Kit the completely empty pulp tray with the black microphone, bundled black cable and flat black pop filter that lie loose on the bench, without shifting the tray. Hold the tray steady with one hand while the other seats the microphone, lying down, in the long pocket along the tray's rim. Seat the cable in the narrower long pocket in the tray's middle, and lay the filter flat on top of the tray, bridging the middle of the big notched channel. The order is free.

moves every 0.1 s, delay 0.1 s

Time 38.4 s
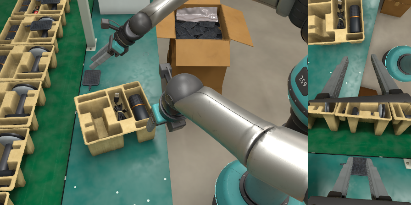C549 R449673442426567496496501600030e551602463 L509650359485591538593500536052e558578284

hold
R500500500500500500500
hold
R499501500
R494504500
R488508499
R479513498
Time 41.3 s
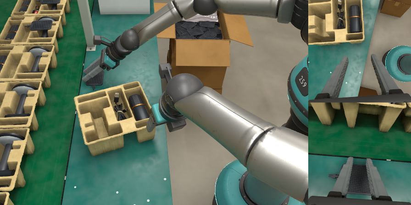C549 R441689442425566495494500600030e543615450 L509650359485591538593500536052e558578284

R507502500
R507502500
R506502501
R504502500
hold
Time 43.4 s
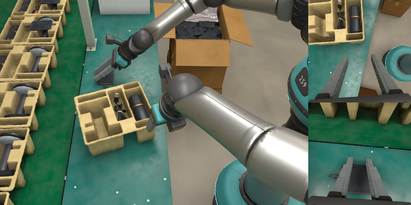C549 R451689443425566495494500600030e552616463 L509650359485591538593500536052e558578284

R507502501
R506502501
R506502500
R507502500
R507502500
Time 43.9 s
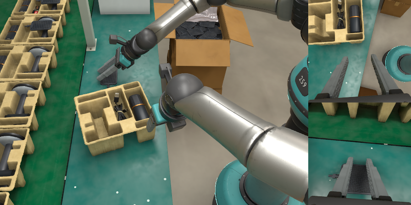C549 R454689443425566495494500600030e555616466 L509650359485591538593500536052e558578284

R499501500
R496501500
hold
hold
hold
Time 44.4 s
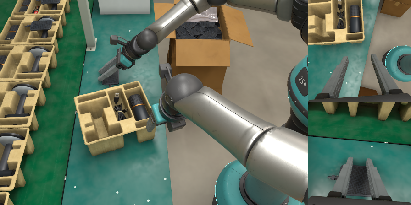C549 R454689443425566495494500600030e554616465 L509650359485591538593500536052e558578284

hold
R500500500
R502500501
R504501501
R505500500
R506501500
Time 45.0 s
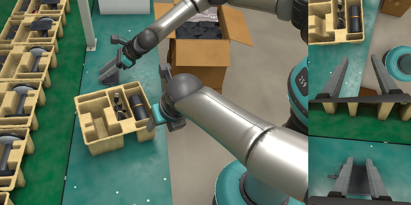C549 R455689443425566495494500600030e555616466 L509650359485591538593500536052e558578284

R506501501
R506502501
R506502501
R507502501
R507502501
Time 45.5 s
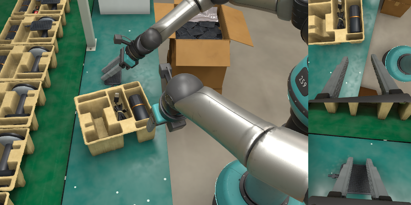C549 R457689443425566495494500600030e557617468 L509650359485591538593500536052e558578284

R506502500
R506502500
R506502501
R506502501
R506502500
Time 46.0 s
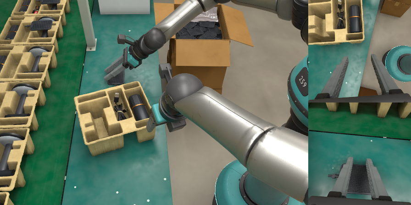C549 R460689444425566495494500600030e559617470 L509650359485591538593500536052e558578284

R504502500
hold
hold
R500496500
R499490500500501499540
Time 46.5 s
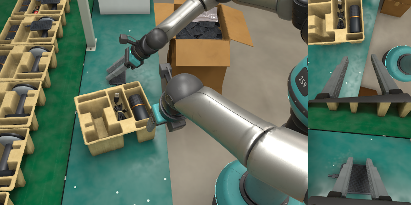C549 R462689444425566495494500600030e560616471 L509650359485591538593500536052e558578284

R498486501499505498540
R499488501497510497540
R501492501496513496539
R502495502496516495500e492495494
R502496501495517495500
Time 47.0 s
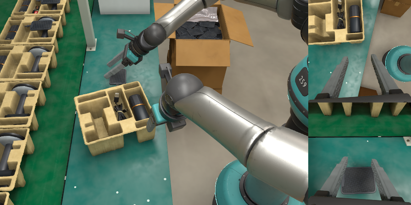C549 R462684444428569503507504600059e559614471 L509650359485591538593500536052e558578284

R502496500495517495500
R503497502495517494500
R504497502495517494500
R504497502495517495500
R504497501495517495500
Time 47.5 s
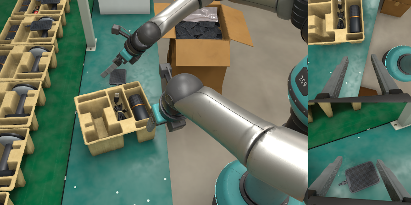C549 R463682445439577517539510592080e555613467 L509650359485591538593500536052e558578284

R504497501495518494500
R504497501495517494500
R505497500495517495500
R505496501496517495500
R504496500495517494500
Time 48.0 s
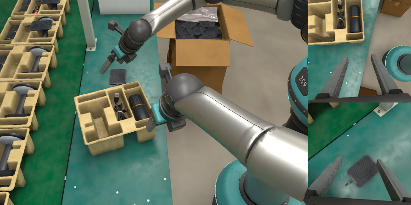C549 R466680446454585527567513573080e550612461 L509650359485591538593500536052e558578284

R504497500495517494500e488495485
R505497500495517494500
R505497500495517495500
R505497499495517495500
R505497499495517494500
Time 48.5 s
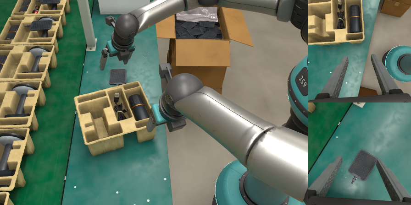C549 R468678446475592531590510543080e544611452 L509650359485591538593500536052e558578284

R505496499496517494500
R505496499496516495500
R504497499496515495500
R504497499496514496500
R503498499497510497500
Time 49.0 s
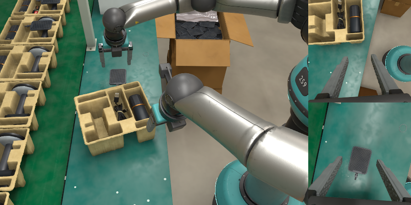C549 R471676446492596529599503516080e540610445 L509650359485591538593500536052e558578284

R502498500498506498500
R501499500499503499500
hold
hold
R499506501
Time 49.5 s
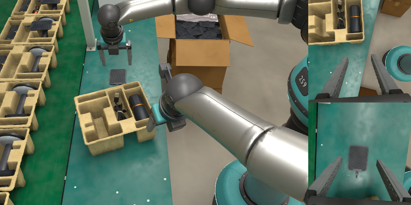C549 R471675445498597526600500505080e538610441 L509650359485591538593500536052e558578284

R499512501
R498520501
R498524501
R499523500
R499518500
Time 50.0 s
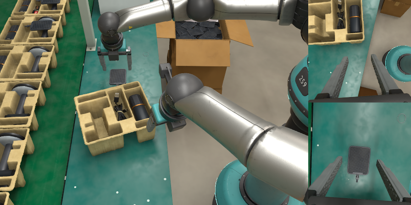C549 R471683446499597526600500505080e538613437 L509650359485591538593500536052e558578284

R500514500
R500511499
R500507500
hold
hold
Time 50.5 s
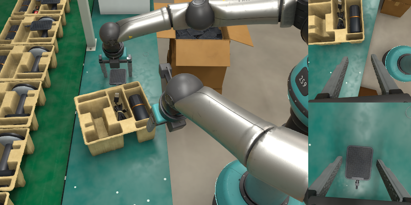C549 R471690446498597526600500505080e537617433 L509650359485591538593500536052e558578284

R500500500500500500478
hold
hold
hold
hold
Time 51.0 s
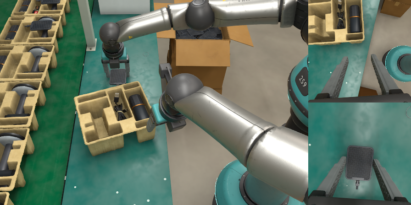C549 R471690446498597526600500506061e537617433 L509650359485591538593500536052e558578284

hold
R500500500500500500495
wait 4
R499497498500498500500
R498493496500495500500
R498486493500491500500
R499481489500487500500
R499479486500483500500
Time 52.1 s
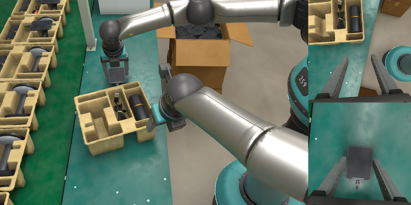C549 R470686443496597526599500516061e538615436 L509650359485591538593500536052e558578284

R498478485500482500500
R498478483500481500500
R497479482500481500500
R497481482500481500500
R497482481500481500500
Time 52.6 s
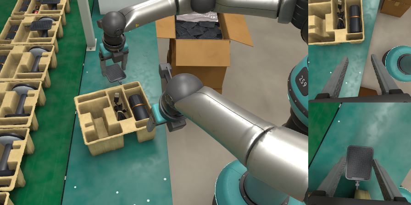C549 R469673433486596522586500552061e540609444 L509650359485591538593500536052e558578284

R498483480500481499500
R498484479500482499500
R498486478500482500500
R498487478500481500500
R497487477499481500500
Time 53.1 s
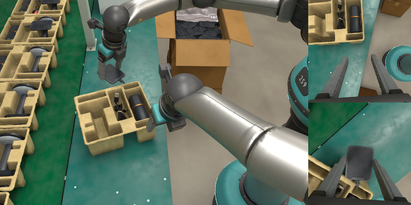C549 R468665422480596517562500578061e539605444 L509650359485591538593500536052e558578284

R497489476499481500500
R498491476500482500500
R498491475500482500500
R498492474500481500500
R498494473500481500500
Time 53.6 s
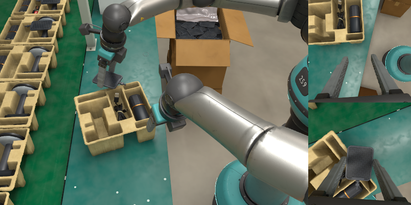C549 R467660408476597508531500595061e538603440 L509650359485591538593500536052e558578284

R498496473500481500500
R498496472500481500500
R498497472500482500500
R498499471500482501500
R498500470499481501500
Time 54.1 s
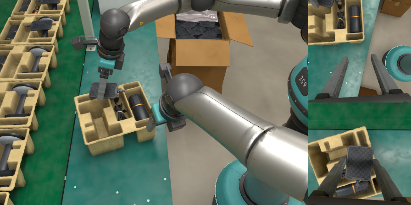C549 R466658395474597500500500600061e536602434 L509650359485591538593500536052e558578284

R498501471499481500500
R498501473500483500500
R499502475500485500500
R500501482500489500500
R500501489500493500500
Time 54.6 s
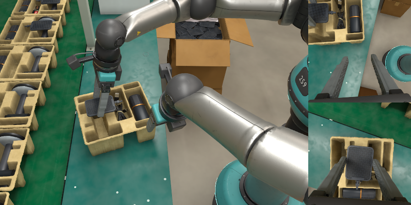C549 R465659380475597491468500595061e534603425 L509650359485591538593500536052e558578284

R499500495
R500500498500499500500
hold
hold
R499506501
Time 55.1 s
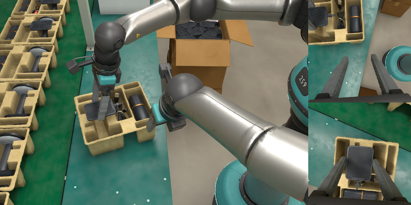C549 R465659378476597490464500593061e534603423 L509650359485591538593500536052e558578284

R498513501500501500500
R498518501
R498517501500501500500
R499514500500501500500
R500510499
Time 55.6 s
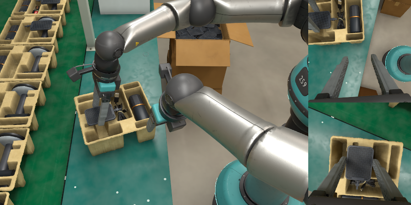C549 R464666378476597491465500594061e534606422 L509650359485591538593500536052e558578284

R500506500
R500502500500500500513
hold
hold
hold
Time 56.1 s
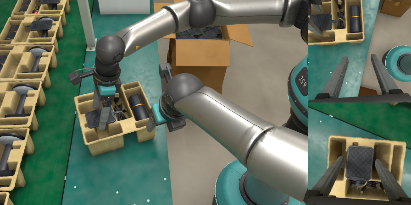C549 R464668378476597491466500594074e534608421 L509650359485591538593500536052e558578284

hold
hold
R500494500
R500487500
R500476500
R502466501
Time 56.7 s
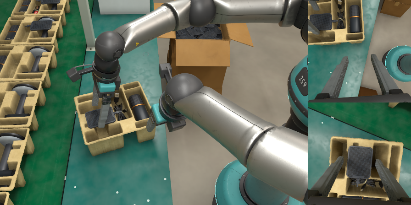C549 R464664378476597491466500594074e534606422 L509650359485591538593500536052e558578284

R506459507
R512460515
R521472525
R529484533
R532492537
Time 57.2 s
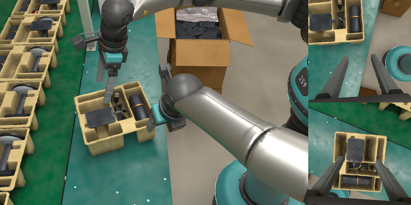C549 R471646386475596491466500594074e536597432 L509650359485591538593500536052e558578284

R533495538
R531496535
R527497530
R518499521
R511500513
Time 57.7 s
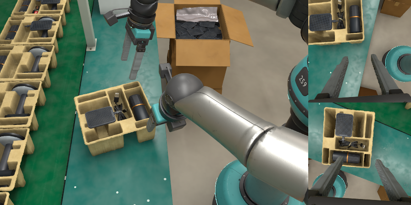C549 R487643404475596491466500594074e546597457 L509650359485591538593500536052e558578284

R505500505
R502500501
hold
hold
hold
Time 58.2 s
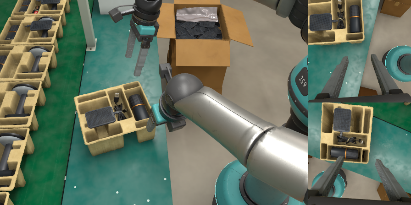C549 R489643406476597491466500594074e548598460 L509650359485591538593500536052e558578284

hold
hold
hold
hold
hold
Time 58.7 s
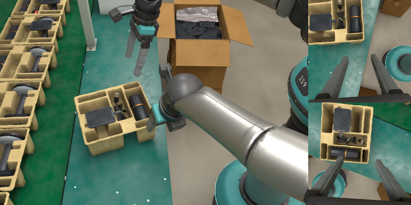C549 R489643406476597491466500594074e548598460 L509650359485591538593500536052e558578284

done
